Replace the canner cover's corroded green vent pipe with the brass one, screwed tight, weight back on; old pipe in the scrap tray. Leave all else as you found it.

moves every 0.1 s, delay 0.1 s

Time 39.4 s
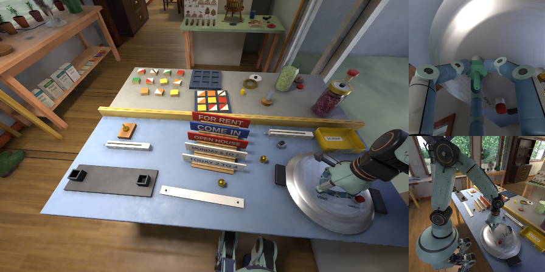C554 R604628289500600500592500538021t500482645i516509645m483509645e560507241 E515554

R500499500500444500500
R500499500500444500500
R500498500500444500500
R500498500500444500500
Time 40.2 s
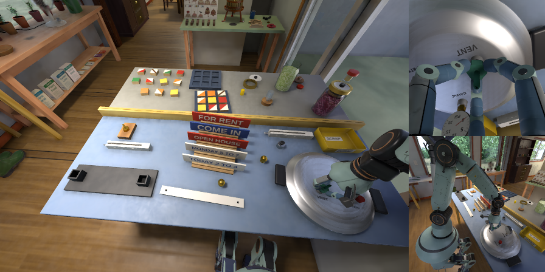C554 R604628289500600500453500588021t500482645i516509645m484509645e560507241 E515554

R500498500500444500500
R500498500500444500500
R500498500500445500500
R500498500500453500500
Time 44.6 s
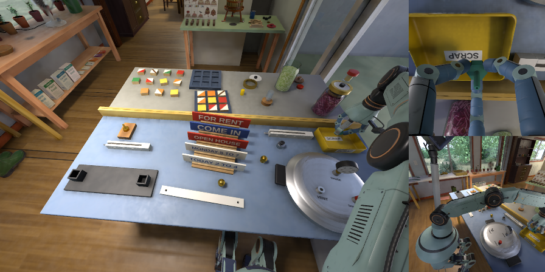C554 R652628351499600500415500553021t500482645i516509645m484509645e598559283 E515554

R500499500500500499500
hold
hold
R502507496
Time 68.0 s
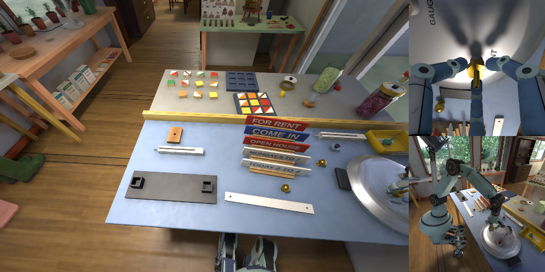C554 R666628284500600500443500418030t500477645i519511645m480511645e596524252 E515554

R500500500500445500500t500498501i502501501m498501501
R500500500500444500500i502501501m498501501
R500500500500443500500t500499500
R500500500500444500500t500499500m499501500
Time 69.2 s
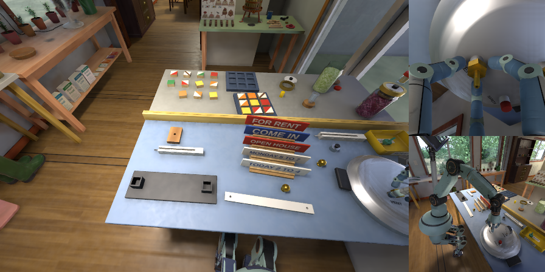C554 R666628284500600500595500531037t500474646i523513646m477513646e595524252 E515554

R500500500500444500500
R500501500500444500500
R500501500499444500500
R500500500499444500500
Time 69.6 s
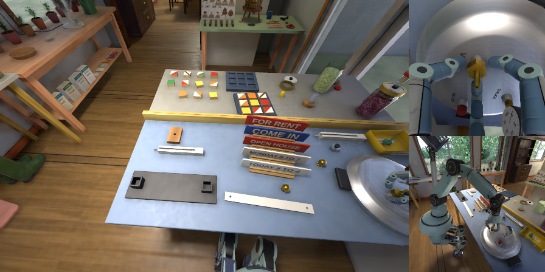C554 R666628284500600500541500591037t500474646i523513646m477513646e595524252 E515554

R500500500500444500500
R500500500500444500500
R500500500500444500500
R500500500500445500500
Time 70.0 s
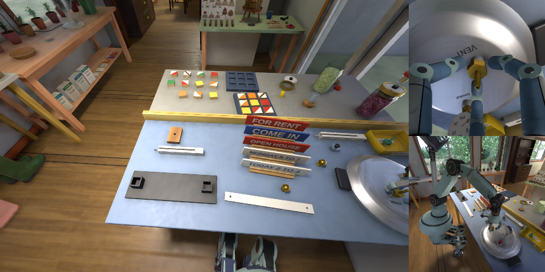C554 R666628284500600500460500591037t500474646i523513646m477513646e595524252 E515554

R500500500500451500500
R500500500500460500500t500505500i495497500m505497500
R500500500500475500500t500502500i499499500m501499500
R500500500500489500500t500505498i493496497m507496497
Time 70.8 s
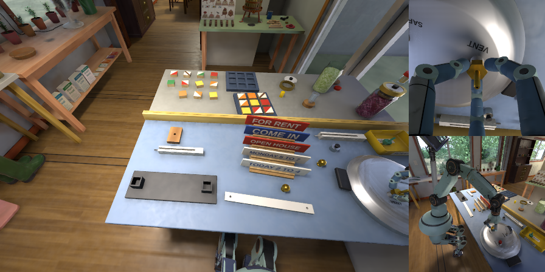C554 R666628284500600500409500542024t500480646i518510646m482510646e596525252 E515554

R500500500500503500500t500503499i495497498m505497498
R500500500500518500500t500507496i488493495m510494495
R500501500500535500500t500504498i491495497m507496497
R500500500500547500500t500505498i492496497m507495497
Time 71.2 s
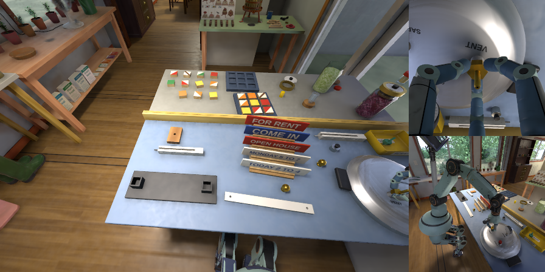C554 R666628284500600500418500558022t500482646i517509646m484510646e595525252 E515554

R500500500500552500500t500507497i490495496m508495496
R500500500500555500500t500508496i489494495m510494495
R500500500500556500500t500509496i487494494m512493494
R500500500500557500500t500510495i486493493m513492493
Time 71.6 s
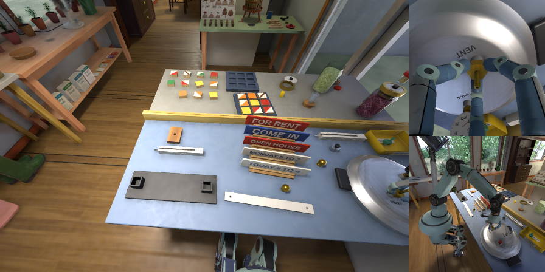C554 R666628284500600500482500598021t500482646i517509646m484509646e595524252 E515554

R500500500500557500500t500511495i485492492m514491492
R500500500500556500500
R500500500500556500500
R500500500500556500500
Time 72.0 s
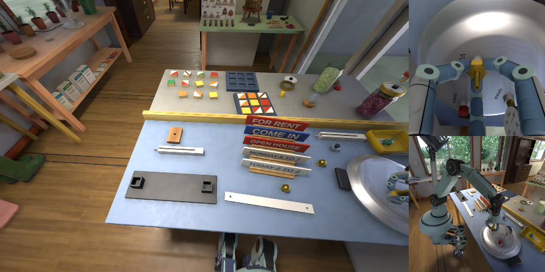C554 R666628284500600499562500579021t500482646i517509645m484509645e595525252 E515554

R501500500500556500500
R501500500500557500500
R500500500500556500500
R500500500500556500500
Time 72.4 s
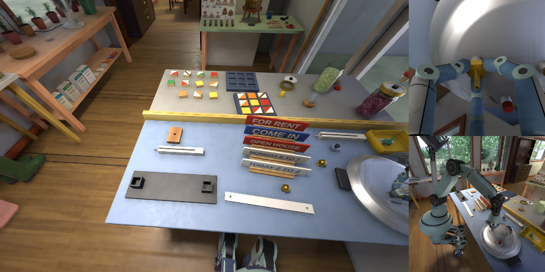C554 R666628284500600499600500507020t500482646i517508645m484509645e596525252 E515554

R501500500500556500500
R501500500500556500500
R500500500500556499500
R500500500500557499500
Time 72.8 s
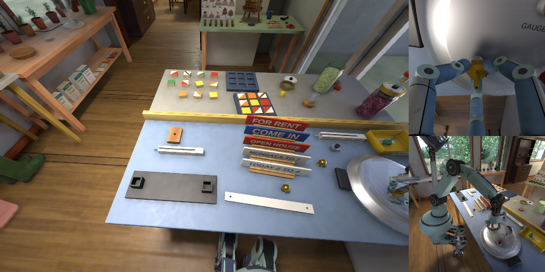C554 R666628284499600500572500431020t500482646i516508645m484508645e596525252 E515554

R500500500500556500500
R501500500500556500500
R501500500500556500500
R500500500500556500500
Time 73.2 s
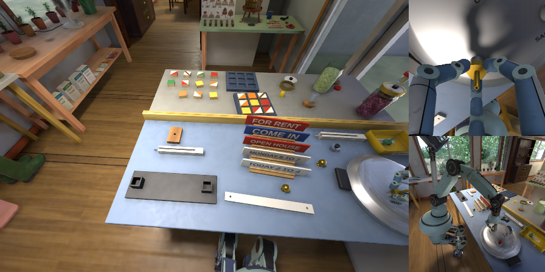C554 R666628284500600500497500400020t500482646i516509645m484508645e596525252 E515554

R500500500500556500500
R500500500500551500500
R500500500500542500500i486491493m513491493
R501500500500525500500
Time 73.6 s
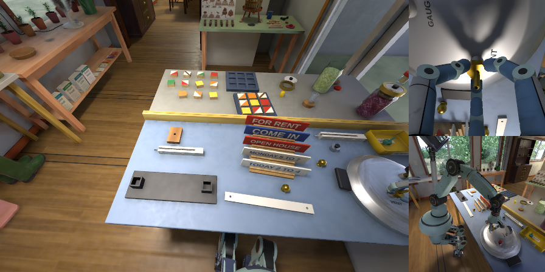C554 R666628284500600500428500431020t500482646i516509645m484509645e596525252 E515554

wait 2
R500500500500500500500
hold
Rt500509496i489493494m511492494
Rt500505498i493495497m506495497
R501500500500499500500t500502499i498498499m502498499
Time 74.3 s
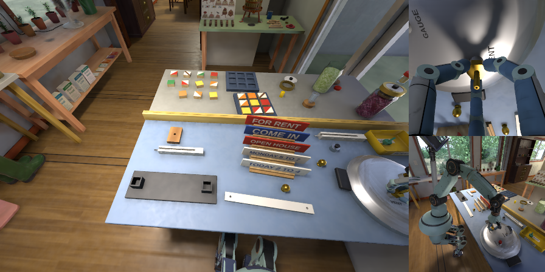C554 R666628284500600500418500442021t500482646i516509646m483508646e596525252 E515554

Rt500499500i501500500m499501500
R500500500500498500500t500497500i503501500m498501500
R500500500500495500500t500495500i504502500m496502500
R500500500500482500500t500494500i505503500m495503500
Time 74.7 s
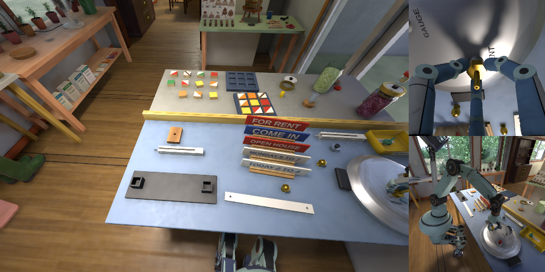C554 R666628284500600500420500440026t500479646i518510646m481510646e596525252 E515554

R500500500500467500500
R500500500500455500500
R500500500500448500500
R500500500500444500500i500501501
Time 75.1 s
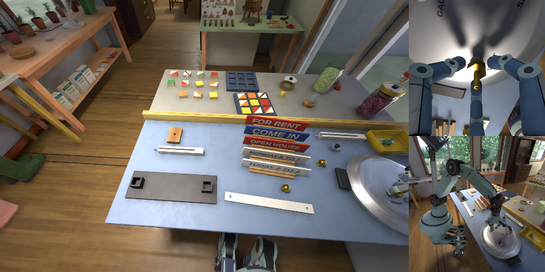C554 R666628284500600500461500408036t500474646i523512646m477512646e596525252 E515554

R500500500500444500500m500501501
R500500500500444500500i500501500
R500500500500444500500t500500501
R500500500500443500500
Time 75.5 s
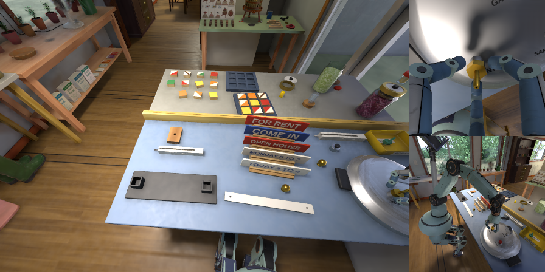C554 R666628284500600500542500409037t500474646i523513647m477513647e596525252 E515554

R500500500500444500500
R500500500500444500500
R500500500500444500500
R500500500500443500500
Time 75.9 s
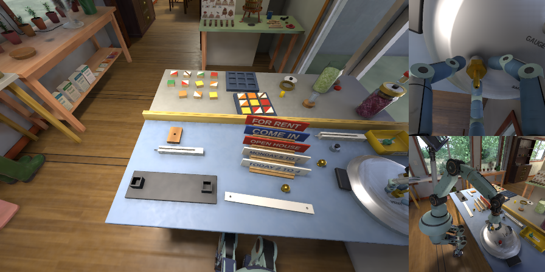C554 R666628284500600499596500471037t500474647i523513646m477513647e596525252 E515554

R500500500500444501500
R500500500500445501500
R500500500500444500500
R500500500500444500500
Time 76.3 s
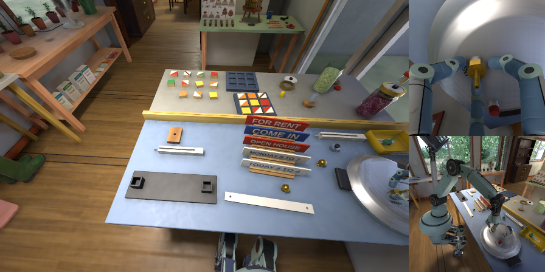C554 R666628284500600499586501551037t500474647i523513646m477513647e596525252 E515554

R500500500500443500500
R500500500500444500500
R500500500500444500500
R500500500500444500500
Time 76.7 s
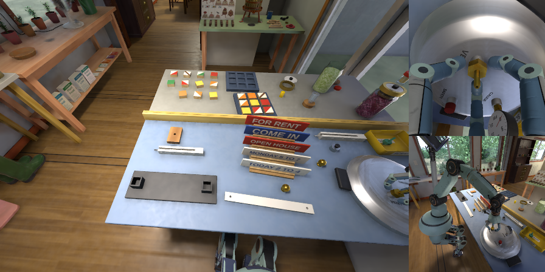C554 R666628284500600500519500598037t500474647i523513646m477513647e596525252 E515554

R500500500500444500500
R500500500500445500500
R500501500500445500500
R500501500500450500500
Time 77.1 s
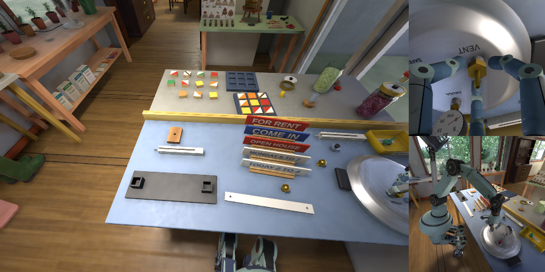C554 R666628284500600500441500581037t500474647i523513646m477513647e596525252 E515554

R500500500500458500500t500506500i496497501m506497500
R500500500500474500500i491494501m510494500
R500500500500488500500t500506499i491495500m505497499
Rt500506499i494497499m506497499
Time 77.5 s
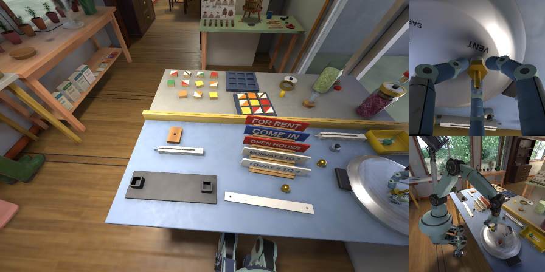C554 R666628284500600500409500541025t500479647i518510648m482510647e596525252 E515554

Rt500503499i496498498m504498498
R500500500500500500500t500507497i490494494m510494495
Rt500511495i485491491m516491492
R500499500500503500500t500508496i488493493m513493493
R500499500500518500500m512494494
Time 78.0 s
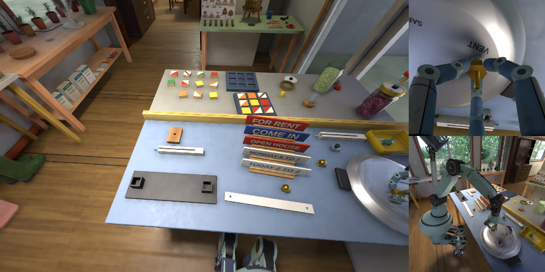C554 R666628284500600500408500540021t500482646i516509647m484509647e596525252 E515554

R500499500500535500500
R500499500500547500500
R500499500500554500500t500509496i487494493m512493493
R500499500500556500500t500510495i485493492m514492492
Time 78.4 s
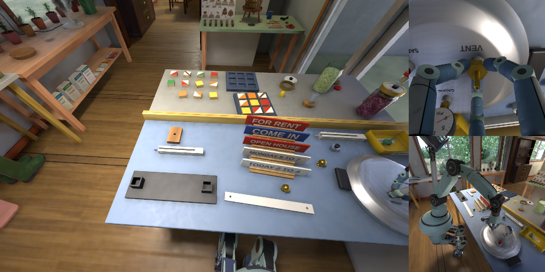C554 R666629284500600500442500582021t500482646i517509647m484509646e596525252 E515554

R500499500500557500500t500511495i483492491m515491492
R500499500500556500500t500512495m516490492
R500499500500556500500m516490491
R500499500500556500500
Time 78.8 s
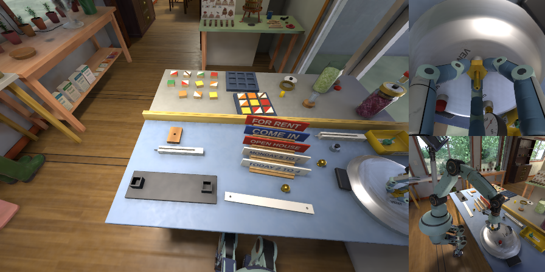C554 R666629284500600500523500597020t500482646i517509647m485509646e596525252 E515554

R500499500500556500500
R500499500500556500500
R500499500500556500500
R500499500500556500500
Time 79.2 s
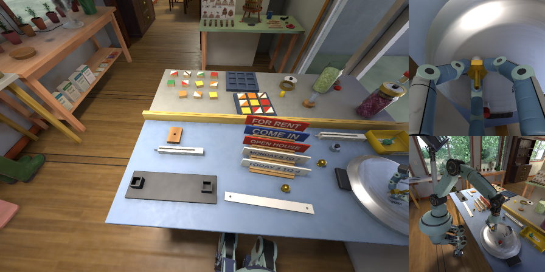C554 R666629284500600499587500548020t500482646i516509647m485509646e596525252 E515554

R500499500500556500500
R500499500500556500500
R501499500500556500500
R501499500500556500500
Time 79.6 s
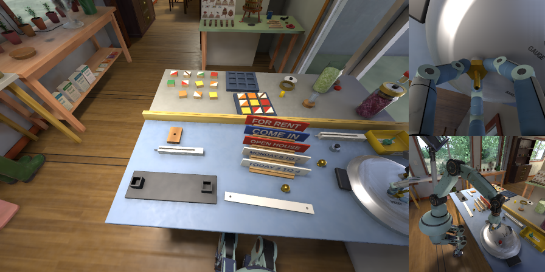C554 R666629284499600499595500468020t500482646i516509647m484509646e596525252 E515554

R500499500500557499500
R500499500500556499500
R500499500500556500500
R501499500500556500500
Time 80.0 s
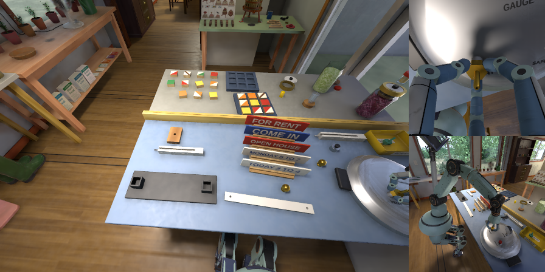C554 R666629284500600500540500408020t500482646i516509647m484509646e596525252 E515554

R501499500500556500500
R500499500500555499500
R500499500500555499500
R500499500500551500500
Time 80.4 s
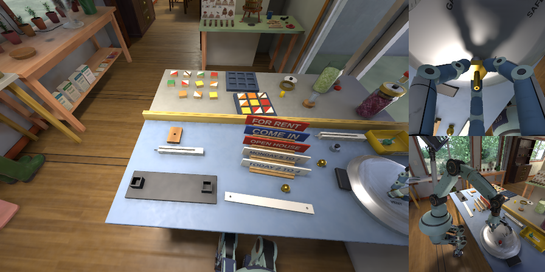C554 R666629284500600500458500409020t500482646i516509647m484509646e596525252 E515554

R501499500500544500500
R501499500500526500500
R500499500500509500500
hold
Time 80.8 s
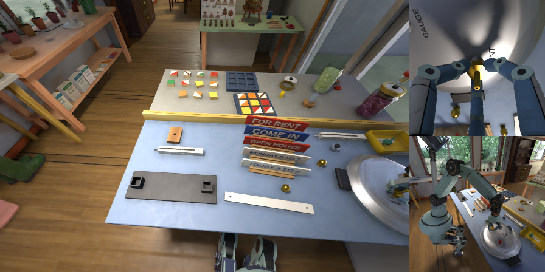C554 R666629284500600500419500441020t500482646i516509647m484509647e596525252 E515554

hold
Rt500508496i489495495m512493494
hold
hold
R500498500
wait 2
Rt500506497i491496496m510495495
R500498500500499500500t500502499i497499499m503498499
R500498500500498500500t500499500i501501500m499500500
R500498499500496500500t500497500i503501500m497502500
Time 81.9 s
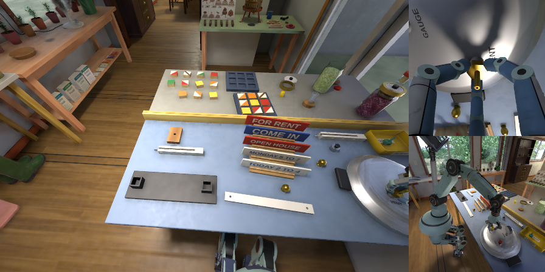C554 R666629284500600500419500441022t500481646i517510647m484509647e596525252 E515554

R500499499500483500500t500495500i504502500m496502500
R500500500500467500500t500493500i506503499m494504499
R500501500500455500500t500495500
R500501500500448500500i503501500m497502500
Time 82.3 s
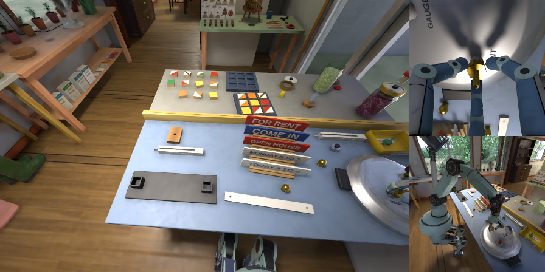C554 R666628284500600500437500422031t500476646i520512647m479512647e596525252 E515554

R500500500500445500500i501500500m499500500
R500500500500444500500
R500500500500444500500
R500500500500444500500m501500500
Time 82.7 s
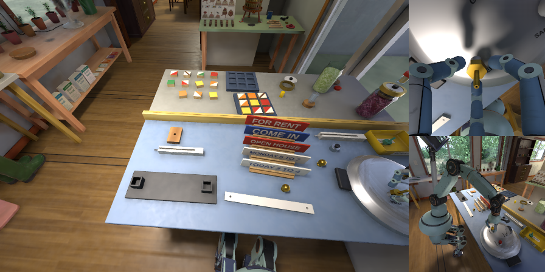C554 R666628284500600500512500401037t500474646i523513647m476513647e596525252 E515554

R500500500500443500500
R500500500500444500500
R500500500500444500500
R500500500500444500500
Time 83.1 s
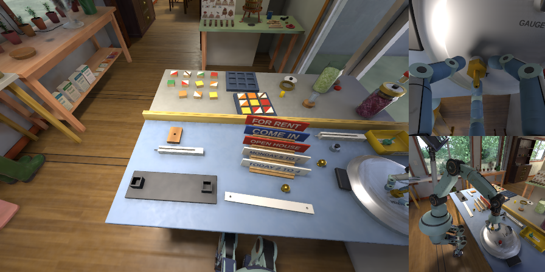C554 R666628284500600500582500443037t500474646i523513647m477513647e596525252 E515554

R500500500500444500500
R500500500500445500500
R500500500500451500500
R500500500500459500500t500505500i495497500m505497500
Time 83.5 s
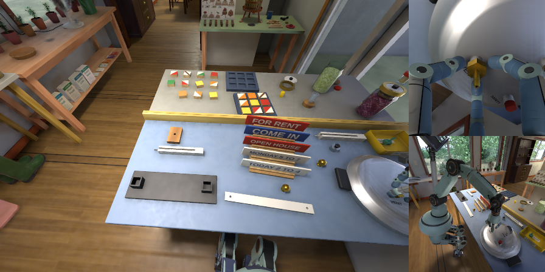C554 R666628284500600500598500522037t500474646i523513647m477513647e596525252 E515554

R500500500500474500500t500503500i498499499m502499499
R500500500500489500500t500505498i493496497m507496497
R500500500500497500500t500504500i496498500m504498500
Rt500503501i498499501m502499501
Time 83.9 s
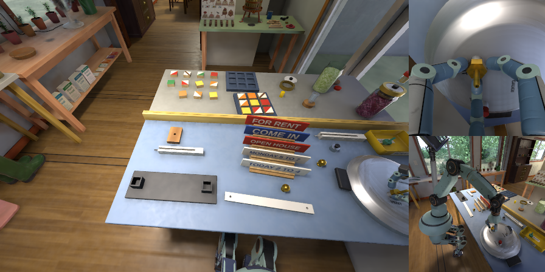C554 R666628284500600500581500559029t500477646i520511646m481511646e596525252 E515554

Ri499499502m501499502
Rt500497500i502501500m503498500
Rt500501500i499500500m501499500
Rt500507497i492496496m507496496
R500501500t500512496i487493494m512493494
R500502500t500510496m511494494
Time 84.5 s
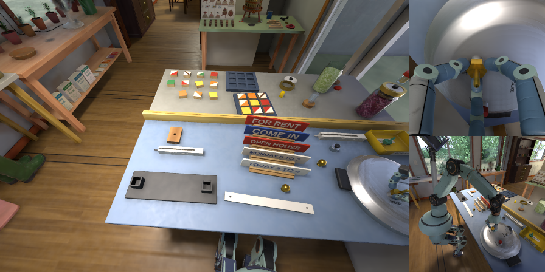C554 R666628284500600500580500559023t500480646i517510646m484509646e596525252 E515554

Ri490494495
Ri489493495m511494494
Rt500510496i487493494m512493494
Rt500512495i486492493m514492493
R500501500500507500500t500515493i482490490m517490490
R500501500500521501500i482489489m518489489
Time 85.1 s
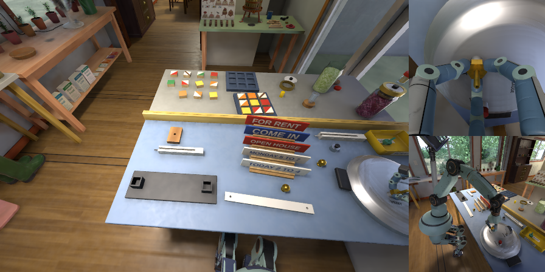C554 R666628284500600500581500558020t500481646i516509646m485509646e596525252 E515554

R500501500500536501500
R500502500500548500500
R500502500500554500500
R500502500500556500500
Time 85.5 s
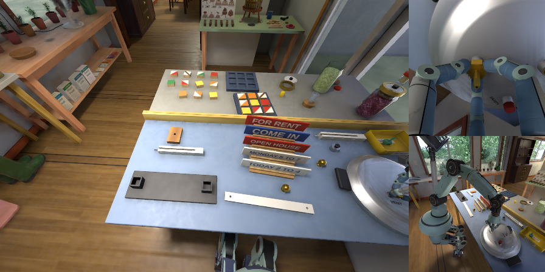C554 R666629284500600500600500505020t500482646i516509645m485509645e596525252 E515554

R500502500500556500500
R500502501500557500500
R500502501500552500500
R501503500500543500500
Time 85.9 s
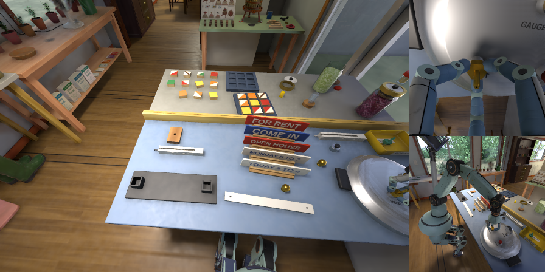C554 R666629284500600500572500430020t500482646i516509645m485509645e596525252 E515554

R501503500500534500500
R501503501499525500500
R501504501499521500500
R501504500500519500500
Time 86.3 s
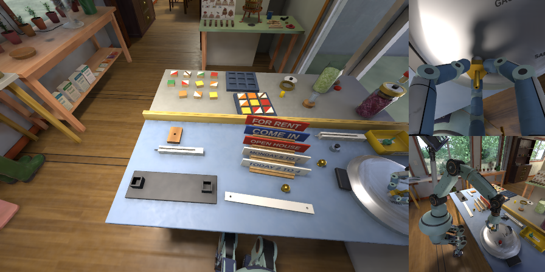C554 R666629284500600500533500406020t500482646i516509645m485509645e596525252 E515554

R501504500500519500500
R501505500500519500500
R501505500500519500500
R501505500500519500500
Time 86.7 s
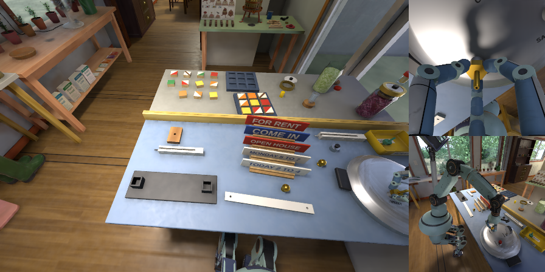C554 R666629284500600500505500400020t500482646i516509645m485509645e596525252 E515554

R501505500500519500500t500515492i482491490m517489490
R501505500500519500500
R501505500500519500500
R501505500499519500500
